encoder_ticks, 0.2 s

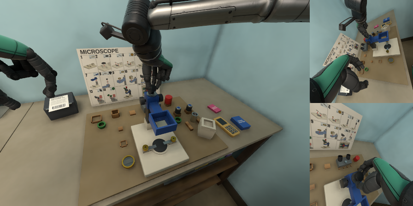R joints 143 29 -114 104 89 -92 107, 534 -113 233, 0 0 -100, 76 -65 0, 25, tips 15 27 124, 24 70 125, 6 66 125, -10 43 56, -22 42 51. L joints 138 70 -93 120 113 -73 6, 430 163 297, 0 1 -100, -66 75 0, 39, tips 15 -20 124, 24 -73 126, 6 -74 126, -10 -40 66, -22 -39 59. Torso joints 183. Base. Head -14 26. Camera 182 -22 441, 76 -22 -61, -24 -97 5
3674,2381,749,3229,3057,1005,3263,25,15,27,124,24,70,125,6,66,125,-10,43,56,-22,42,51,3616,2840,991,3417,3332,1216,2120,39,15,-20,124,24,-73,126,6,-74,126,-10,-40,66,-22,-39,59,183,0,0,2048,1885,2343

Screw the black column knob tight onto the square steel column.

3657,2275,731,3098,3154,876,3468,11,16,36,122,23,66,124,6,62,124,-10,43,56,-21,42,51,3618,2839,992,3416,3334,1214,2120,39,16,-20,124,24,-73,126,6,-74,126,-10,-40,66,-21,-39,59,182,0,0,2048,1886,2343
